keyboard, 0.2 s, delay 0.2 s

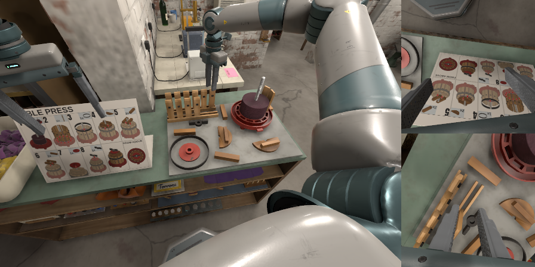R 51 409 646, 0 100 0, 56 0 -83, 33. L -333 275 276, 0 100 0, -90 0 -44, 128. Base. Camera 609, 0 76 64, 100 0 0

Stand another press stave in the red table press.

R> a14 f8 s5 e5
